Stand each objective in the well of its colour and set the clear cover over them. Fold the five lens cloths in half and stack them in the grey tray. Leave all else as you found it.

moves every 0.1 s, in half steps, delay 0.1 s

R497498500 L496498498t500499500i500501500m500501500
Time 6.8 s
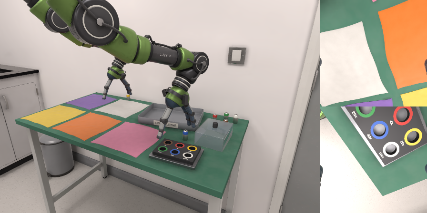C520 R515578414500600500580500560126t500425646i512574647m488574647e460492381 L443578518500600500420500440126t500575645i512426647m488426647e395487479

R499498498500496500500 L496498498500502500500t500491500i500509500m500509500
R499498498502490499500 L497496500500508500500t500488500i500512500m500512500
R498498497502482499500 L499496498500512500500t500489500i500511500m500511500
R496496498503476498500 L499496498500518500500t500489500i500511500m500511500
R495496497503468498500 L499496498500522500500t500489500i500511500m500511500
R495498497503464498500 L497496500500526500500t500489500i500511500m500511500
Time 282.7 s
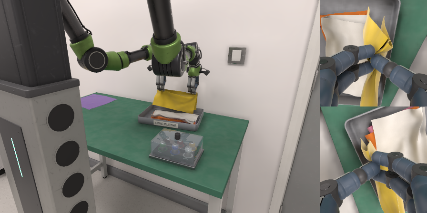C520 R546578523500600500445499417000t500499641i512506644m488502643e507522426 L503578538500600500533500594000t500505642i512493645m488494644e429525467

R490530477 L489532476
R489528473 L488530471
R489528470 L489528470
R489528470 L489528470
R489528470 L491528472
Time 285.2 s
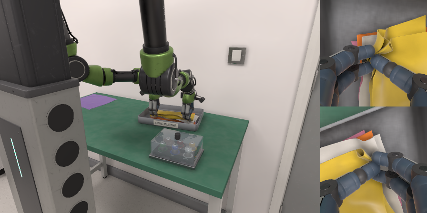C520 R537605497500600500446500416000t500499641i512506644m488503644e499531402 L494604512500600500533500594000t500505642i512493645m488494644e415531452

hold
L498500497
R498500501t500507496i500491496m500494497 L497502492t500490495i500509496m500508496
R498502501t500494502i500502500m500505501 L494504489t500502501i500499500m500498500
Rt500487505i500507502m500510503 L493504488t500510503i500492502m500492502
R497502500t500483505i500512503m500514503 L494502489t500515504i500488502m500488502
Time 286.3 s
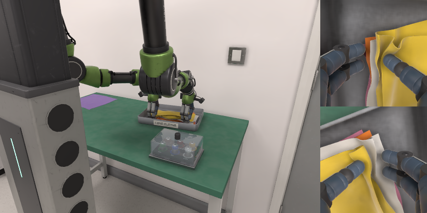C520 R537605498500600500446500416023t500478645i512519647m488519647e499531403 L492605509500600500533500594024t500521646i512480647m488480647e413532450

Rt500495500i500504500m500504500 L494500489
Ri500504500m500504500 L494500489t500503500i500497500m500497500
R497498500t500499500 L494498489
Rt500501500 L494498489
L495498491
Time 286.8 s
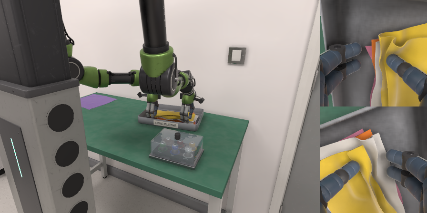C520 R536605498500600500446500416033t500474645i512524647m488524647e499531403 L491606507500600500533500594031t500525646i512476647m488477647e411532449

hold
Lm500499500
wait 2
R499488498t500492500i500508500m500508500 L499486498t500507500i500490500m500490500
R499474498t500487500i500513500m500514500 L499472498t500513500i500481500m500481500
R498456501t500488500i500512500m500512500 L500452503i500480499m500480499
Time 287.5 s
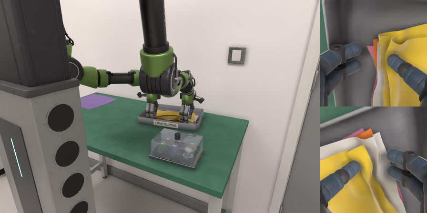C520 R536605498500600500446500416040t500471646i512528647m488528647e499531403 L491605507500600500533500594039t500529646i512473647m488473647e411532449

R500444503 L502440509500502500500i500490499m500489499
R500434510500498500500 L504432525500506500500i500499500m500499500
R502430519 L508430537500508500500i500504501m500504501
R503430523500496500500 L510432545500510500500
R503434523 L510436545500510500500i500502500m500502500
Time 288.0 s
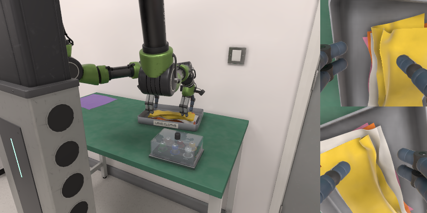C520 R537592500500600501446501416058t500461645i512537647m488537647e499531404 L492592511500600500536500593060t500538646i512461647m488461647e412532450

R502442519 L509444541500510500500
R501448517500498500500 L507450532500508500500
R501458514 L505458526500506500500
R501466512500498500500 L503466520502504499500
L501480512
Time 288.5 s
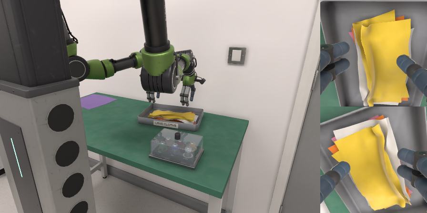C520 R537581504500600501448501415059t500461645i512537647m488537647e500530407 L494581519500600500542500591058t500538646i512462647m488462647e415531454

R500488503 L501490504500502500500
hold
R499496498
L499498498
hold
hold
